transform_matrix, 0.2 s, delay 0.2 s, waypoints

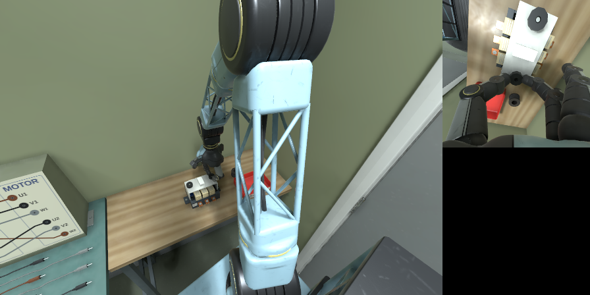R 499 -152 973, 1 0 -100, 100 7 1, 20, tips 0 -23 174, 30 98 175, 0 21 177, -30 95 176. Camera 8 154 1648, 61 -44 -66, -59 -81 0
matrix: -0.069 0.998 0.014 0.499 0.998 0.069 0.004 -0.152 0.003 0.015 -1.000 0.973; gripper: 0.020; thumb: 0.000 -0.023 0.174; index: 0.030 0.098 0.175; middle: 0.000 0.021 0.177; ring: -0.030 0.095 0.176

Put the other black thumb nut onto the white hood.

matrix: 0.344 0.939 0.015 0.499 0.939 -0.344 -0.002 -0.152 0.003 0.015 -1.000 0.972; gripper: 0.006; thumb: 0.000 0.004 0.161; index: 0.030 0.099 0.175; middle: 0.000 -0.023 0.151
